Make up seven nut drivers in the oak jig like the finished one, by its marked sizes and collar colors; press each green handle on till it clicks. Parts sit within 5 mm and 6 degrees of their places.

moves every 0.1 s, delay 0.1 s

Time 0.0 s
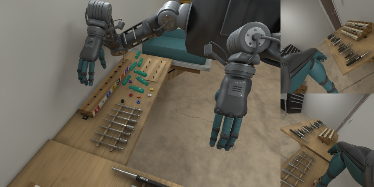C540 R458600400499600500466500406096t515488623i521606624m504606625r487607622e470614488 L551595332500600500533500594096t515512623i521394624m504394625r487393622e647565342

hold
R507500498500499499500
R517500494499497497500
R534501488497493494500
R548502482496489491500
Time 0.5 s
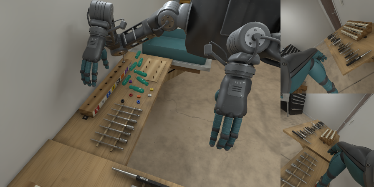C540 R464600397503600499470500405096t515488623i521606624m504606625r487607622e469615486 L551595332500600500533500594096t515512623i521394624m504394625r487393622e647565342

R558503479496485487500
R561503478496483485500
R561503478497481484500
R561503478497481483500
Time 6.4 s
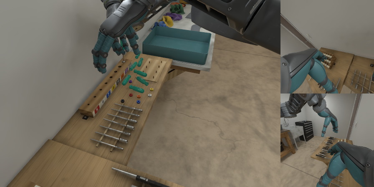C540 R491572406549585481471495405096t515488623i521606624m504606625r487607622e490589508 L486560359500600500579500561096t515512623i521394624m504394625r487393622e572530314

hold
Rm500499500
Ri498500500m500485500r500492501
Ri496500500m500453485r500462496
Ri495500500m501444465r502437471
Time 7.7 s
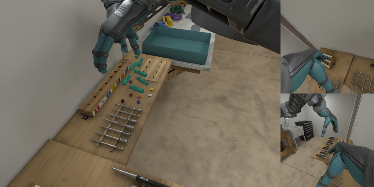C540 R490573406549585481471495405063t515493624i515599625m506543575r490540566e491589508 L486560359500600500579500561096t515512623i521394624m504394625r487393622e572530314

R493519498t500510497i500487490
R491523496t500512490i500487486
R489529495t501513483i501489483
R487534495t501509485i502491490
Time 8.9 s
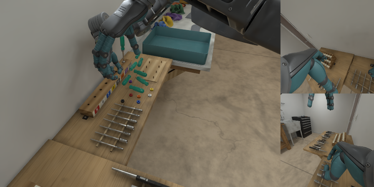C540 R477607401545588482470496405009t518530606i518563608m506543575r490540566e499595510 L486560359500600500579500561096t515512623i521394624m504394625r487393622e572530314

R489534495504501509500t500502500i500499500m500501500r500499500
R489534494504502511500t501503500r500500501e505506494
R489534494504502512500m500500501
R490535495505502512500t500500501
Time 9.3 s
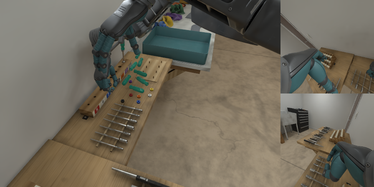C540 R471623399531594487469497405004t518533606i518560607m506544574r490540566e501598508 L486560359500600500579500561096t515512623i521394624m504394625r487393622e572530314

R490535495505502512500
R490534495505501512500
R491534495505501512500
R491533495505502512500
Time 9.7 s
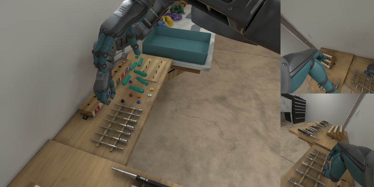C540 R467637397516599493468498405005t517533607i518561608m506543574r490540566e503600505 L486560359500600500579500561096t515512623i521394624m504394625r487393622e572530314

R492532495505502512500
R493529496505501510500
R495524497504501508500
R496519498502501506500
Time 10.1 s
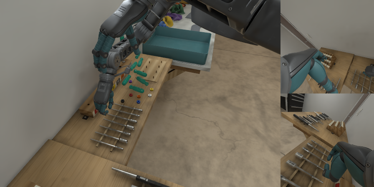C540 R463650396501600500466500406005t517533607i518561608m506543574r490540566e505602502 L486560359500600500579500561096t515512623i521394624m504394625r487393622e572530314

R498515499501501504500
R499511500
R499505500501500501500
hold
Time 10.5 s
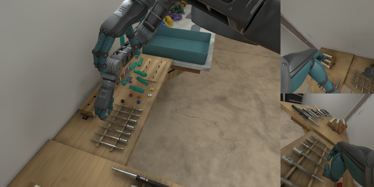C540 R462655395496600501465500406005t517533607i518561608m506543574r490540566e506603501 L486560359500600500579500561096t515512623i521394624m504394625r487393622e572530314

hold
R500500500
R500501500
R499504500
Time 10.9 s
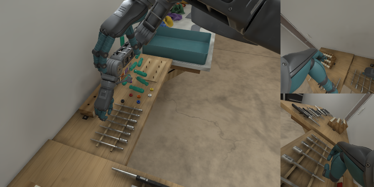C540 R462655395496600502465500406005t517533607i518561608m506543574r490540566e506603500 L486560359500600500579500561096t515512623i521394624m504394625r487393622e572530314

R499509500500500501500
R498514500
R499518500
R499515500
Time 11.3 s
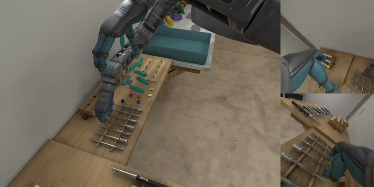C540 R461660395495600502465500406005t517533607i518561608m506543574r490540566e507604500 L486560359500600500579500561096t515512623i521394624m504394625r487393622e572530314

R499511500
R499506501
hold
hold
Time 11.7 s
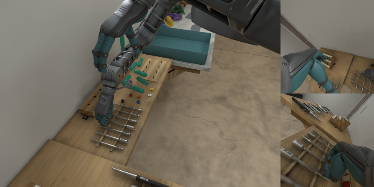C540 R461663395495600502465500406005t517533607i518561608m506543574r490540566e507604499 L486560359500600500579500561096t515512623i521394624m504394625r487393622e572530314

hold
Rt500505500i501495500
hold
Ri501495500
Ri500495500
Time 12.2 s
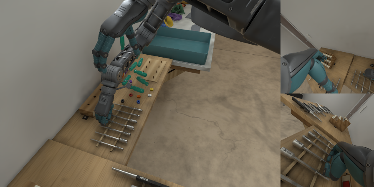C540 R461663395495600502465500406000t517537607i519556608m506543574r490540566e507604499 L486560359500600500579500561096t515512623i521394624m504394625r487393622e572530314

Ri500495500
Rt500501500
Rt500499499i500499499
Rt501502497i501497497m500500499r500500498
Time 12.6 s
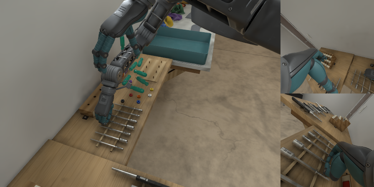C540 R461663395495600502465500406000t517537607i519554609m506543574r490540566e507604499 L486560359500600500579500561096t515512623i521394624m504394625r487393622e572530314

Rt501504496i501495496m500500497r500500497
Rt501505497
Rt500506497i501494497m500500497r500500497
Rm500500497r500500497
Rm500500497
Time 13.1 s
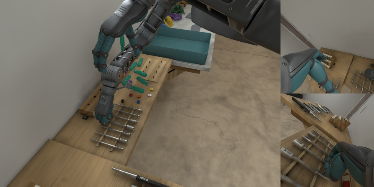C540 R461663395495600502465500406000t518536606i519553608m506543571r490541563e507604499 L486560359500600500579500561096t515512623i521394624m504394625r487393622e572530314

Rm500500497r500500497
hold
Rm500500497r500501497
R500498499500500502500
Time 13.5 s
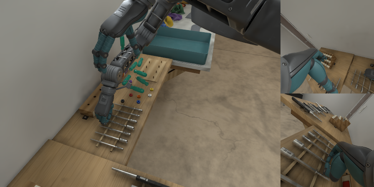C540 R461663395495600502465500406000t518536606i519553608m507543567r490541559e507604499 L486560359500600500579500561096t515512623i521394624m504394625r487393622e572530314

R500495499501500504500m500500497r500501498
R502489498503500509500
R504482498505500515500m500501498r500501498
R509476496508500521500
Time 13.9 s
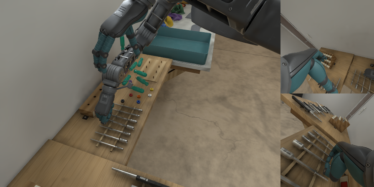C540 R460661395489599504465500406000t518536606i519553608m507543564r490542557e508604499 L486560359500600500579500561096t515512623i521394624m504394625r487393622e572530314

R514471495510500527500
R518468493511500531500
R523468492512500533500
R526471491513500534500
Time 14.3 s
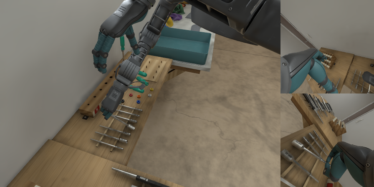C540 R465648394451586517466499406000t518536606i519553608m507544563r490542556e516609496 L486560359500600500579500561096t515512623i521394624m504394625r487393622e572530314

R530474489513500534500
R532478488513500534500
R534480487512500533500
R533479489511500531500
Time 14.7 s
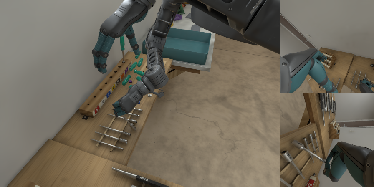C540 R476637390419551529466500406000t518536606i519553608m507544563r490542556e523612488 L486560359500600500579500561096t515512623i521394624m504394625r487393622e572530315

R530476492510501527500
R523473501508502521500
R514470513505503515500
R505473529504505509500
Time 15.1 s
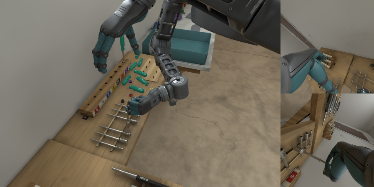C540 R487626388408517535464499407000t518536606i519553608m507544563r490542556e526613484 L486560359500600500579500561096t515512623i521394624m504394625r487393622e572530314

R497478543502507505500e495496527
R492486553501509502500e494494535
R489492560500511501500e495492540
R489497563500513500500e498490542
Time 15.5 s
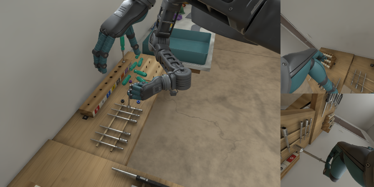C540 R486617406411511544456499410000t518536606i519553608m507544563r490542556e524611497 L486560359500600500579500561096t515512623i521394624m504394625r487393622e572530314

R489498563500513500500e498487541
R488499563500514500500
R487501563500514500500e510485541
R487502563500515500500e518485540
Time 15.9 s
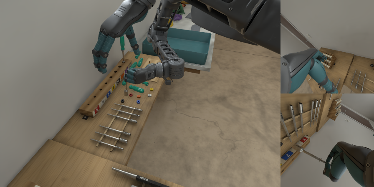C540 R482617429419511557442499418000t518536606i519553608m507544563r490542556e524607510 L486560359500600500579500561096t515512623i521394624m504394625r487393622e572530314

R487502564501515500500e523483539
R486501563500514500500e525481538
R486502563500513500500e522478537
R486503563500513500500e516475535
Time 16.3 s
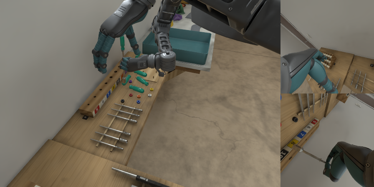C540 R477617458433512573426499433000t518536606i519553608m507544563r490542556e534597530 L486560359500600500579500561096t515512623i521394624m504394625r487393622e572530314

R485504563500512501500e516473533
R484504562500511501500e511470531
R484505560500509500500
R484503552500507500500
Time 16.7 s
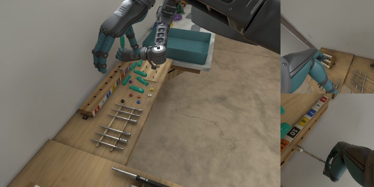C540 R471619483445511583416498445000t518536606i519553608m507544563r490542556e538585543 L486560359500600500579500561096t515512623i521394624m504394625r487393622e572530314

R486504543500504500500
R490503530500503500500
R493502519
R496501509
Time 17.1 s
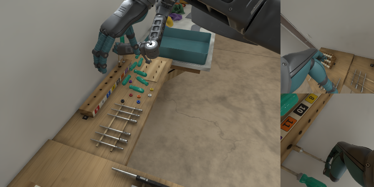C540 R466620499450511586413498450000t518536606i519553608m507544563r490542556e537576549 L486560359500600500579500561096t515512623i521394624m504394625r487393622e572530314

hold
hold
hold
hold
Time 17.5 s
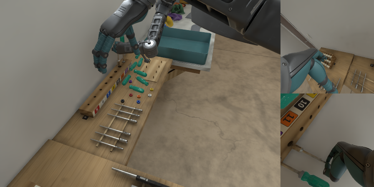C540 R466620501450512586413498450000t518536606i519553608m507544563r490542556e537576549 L486560359500600500579500561096t515512623i521394624m504394625r487393622e572530314

R501500499
R502501498
R502501498
R502501498
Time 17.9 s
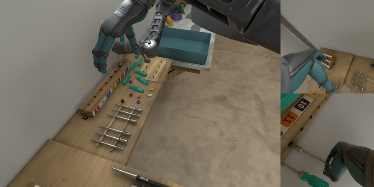C540 R466621500450512586413498450000t518536606i519553608m507544563r490542556e537576549 L486560359500600500579500561096t515512623i521394624m504394625r487393622e572530314

R503501497
R504501497
R503501497
R502501498
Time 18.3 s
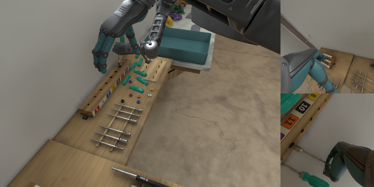C540 R467621499450512586413498450000t518536606i519553608m507544563r490542556e538577549 L486560359500600500579500561096t515512623i521394624m504394625r487393622e572530314

hold
hold
hold
hold
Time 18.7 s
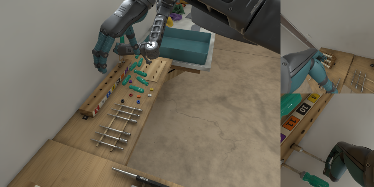C540 R468621499450512586413498450000t518536606i519553608m507544563r490542556e538578548 L486560359500600500579500561096t515512623i521394624m504394625r487393622e572530314

R500502500
R500504501
R500506501
R500506500
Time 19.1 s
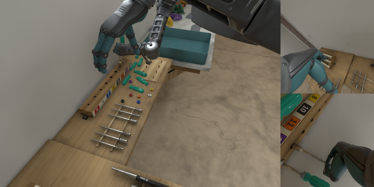C540 R468622499450511586413498450000t518536606i519553608m507544563r490542556e538578548 L486560359500600500579500561096t515512623i521394624m504394625r487393622e572530314

R499505500
R498505502
R497505503
R497505503
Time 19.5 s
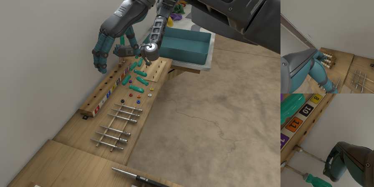C540 R467625499450511586413498450000t518536606i519553608m507544563r490542556e538579548 L486560359500600500579500561096t515512623i521394624m504394625r487393622e572530314

R497504503
R498505503
R498505502e496499500
R499506501
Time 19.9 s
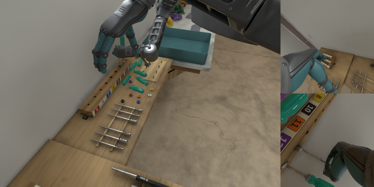C540 R466627501450511586413498450000t518536606i519553608m507544563r490542556e538579547 L486560359500600500579500561096t515512623i521394624m504394625r487393622e572530314

R499506500
R500506500
R500505500
R500503500
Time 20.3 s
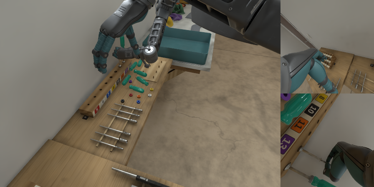C540 R466629501450511586413498450000t518536606i519553608m507544563r490542556e538580547 L486560359500600500579500561096t515512623i521394624m504394625r487393622e572530314

R500502500
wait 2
Rt501503499i501497498
Rt501500500i500499500
Rt500498500i499502500
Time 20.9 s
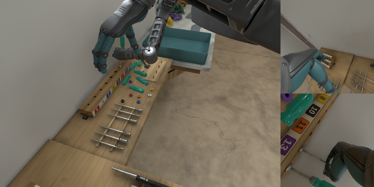C540 R466630501450512586413498450000t517537606i519553608m507544563r490542556e538580547 L486560359500600500579500561096t515512623i521394624m504394625r487393622e572530314

Rt500495500i499505500
Rt500493502i499509500m500500502r500499502
Rt500498501i499507500m500499505r500499505
Rm500500506r500498508
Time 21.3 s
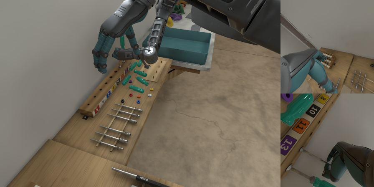C540 R466630501450512586413498450006t517531607i518560608m507544565r490542558e538580547 L486560359500600500579500561096t515512623i521394624m504394625r487393622e572530314

Rm500500506
Rm500500506r500499505
Rm500499504
R502499494m500500502r500500502
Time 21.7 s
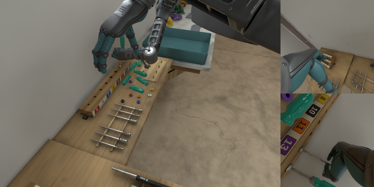C540 R466630501450511586413498450005t517533607i518562608m507544572r490540565e538580547 L486560359500600500579500561096t515512623i521394624m504394625r487393622e572530314

R505497483m500500501
R506496466498498498500
R505497448493496496500
R502500437488493493500
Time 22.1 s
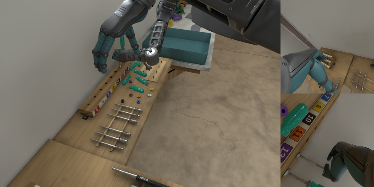C540 R468629489448516584415499448005t517533607i518562608m507543574r490540566e539587541 L486560359500600500579500561096t515512623i521394624m504394625r487393622e572530314

R500503433485491490500
R498504435483490487500e494524474
R496506436482489485500e491521475
R494507437481488484500
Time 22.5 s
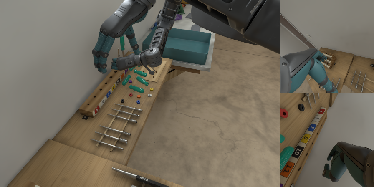C540 R467631465444538573421499439005t517533607i518562608m507543574r490540566e538595532 L486560359500600500579500561096t515512623i521394624m504394625r487393622e572530314

R493508438480487483500
R493509439480487482500
R492510440481487480500
R490511441482487479500
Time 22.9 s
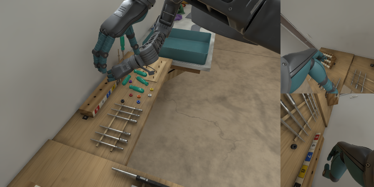C540 R465635439446568550432499427005t517533607i518562608m507543574r490540566e534603522 L486560359500600500579500561096t515512623i521394624m504394625r487393622e572530314

R489512441483486478500
R489514441484487478500
R488515440485487477500
R487517440487488477500
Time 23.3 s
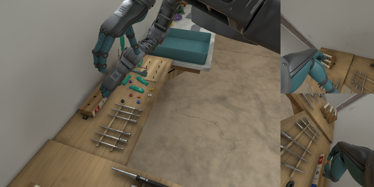C540 R461642411466592521448500414005t517533607i518562608m507543574r490540566e523608506 L486560359500600500579500561096t515512623i521394624m504394625r487393622e572530314

R486519440488488478500
R487522440490490480500
R487524442491491482500
R490524452494493486500
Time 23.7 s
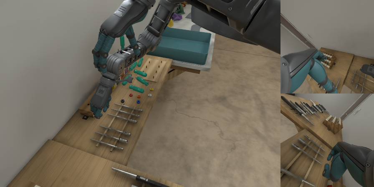C540 R457650386491599504462500408005t517533607i518562608m507543574r490540566e511608487 L486560359500600500579500561096t515512623i521394624m504394625r487393622e572530314

R493522469496495490500
R497517485
R498510495
hold
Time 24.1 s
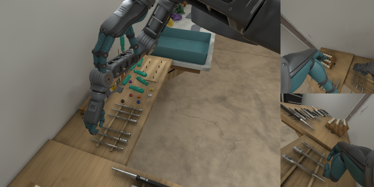C540 R455657377500600501466500406005t517533607i518562608m507543574r490540566e508607478 L486560359500600500579500561096t515512623i521394624m504394625r487393622e572530314

hold
R500500501
hold
hold
R499504501
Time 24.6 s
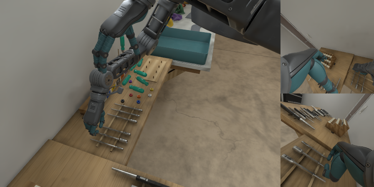C540 R455657377499600501466500406005t517533607i518562608m507543574r490540566e508607478 L486560359500600500579500561096t515512623i521394624m504394625r487393622e572530314

R499509501
R499514501
R499516500
R500515500
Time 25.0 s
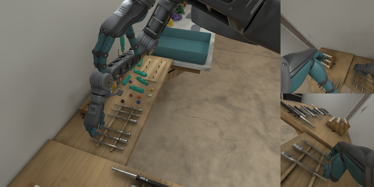C540 R454661378500600501466500406005t517533607i518562608m507543574r490540566e508607478 L486560359500600500579500561096t515512623i521394624m504394625r487393622e572530314

R500511500
R500506500
hold
hold
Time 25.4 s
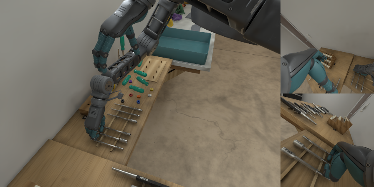C540 R454664378500600501466500406005t517533607i518562608m507543574r490540566e508607477 L486560359500600500579500561096t515512623i521394624m504394625r487393622e572530314

hold
Rt500504500i501495500
hold
Rt500504500i501495500
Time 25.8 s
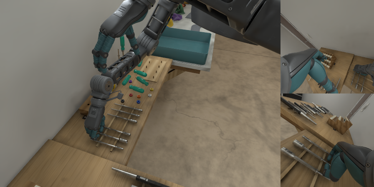C540 R454664378500600501466501406000t517535607i519558608m507543574r490540566e508607477 L486560359500600500579500561096t515512623i521394624m504394625r487393622e572530314

Ri500495500
Ri500495500
Rt500497500i500497500
Rt500499498i500498498
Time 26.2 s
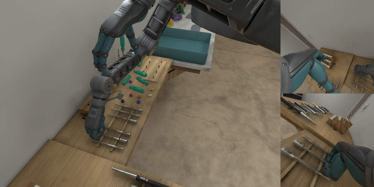C540 R454664378499600501466500406000t517536607i519554609m507543574r490540566e508607477 L486560359500600500579500561096t515512623i521394624m504394625r487393622e572530314

Rt501503497i501497497m500500497r500500497
Rt501507497i502494496
Ri501495498m500500497r500500497
Rm500500497r500500497
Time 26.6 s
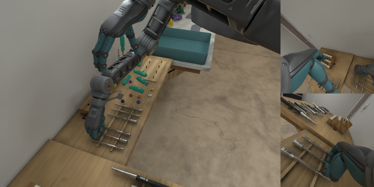C540 R454664378499600501466500406000t518537606i520553607m507543571r490540563e508607477 L486560359500600500579500561096t515512623i521394624m504394625r487393622e572530314

Ri500494497m500500497
Rm500500497r500500497
Rm500500497r500501497
hold
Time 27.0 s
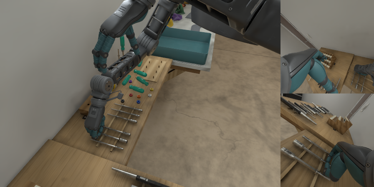C540 R454664378499600501466500406000t518536606i519553608m507543567r490541560e508607477 L486560359500600500579500561096t515512623i521394624m504394625r487393622e572530314

R500500500m500500497r500501497
R501498500501500502500
R501494499502500506500
R504487499504500512500m500501498r500501499
